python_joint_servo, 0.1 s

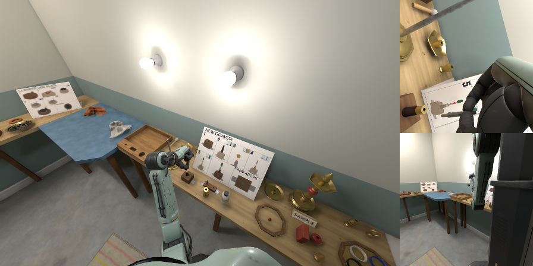R joints 29 17 122 -40 -101 -8, 443 -369 166, -35 -37 -86, 61 -79 9, 0, tips 22 44 128, 25 64 131, 8 54 76, -14 52 67. Torso joints 594. Base. Head -48 40. Camera 88 -63 784, 51 -57 -64, -74 -67 0
arm.servo_j([0.507, 0.289, 2.137, -0.698, -1.754, -0.135])
arm.gripper.move(0.000)
arm.move_thumb(0.022, 0.044, 0.128)
arm.move_index(0.025, 0.064, 0.131)
arm.move_middle(0.008, 0.054, 0.076)
arm.move_ring(-0.014, 0.052, 0.067)
torso.move(0.594)
base.move(0.000, 0.000, 0.000)
head.move(-0.836, 0.699)

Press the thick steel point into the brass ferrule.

arm.servo_j([0.484, 0.279, 2.091, -0.705, -1.721, -0.084])
arm.gripper.move(0.001)
arm.move_thumb(0.024, 0.054, 0.124)
arm.move_index(0.027, 0.055, 0.125)
arm.move_middle(0.008, 0.053, 0.076)
arm.move_ring(-0.014, 0.051, 0.067)
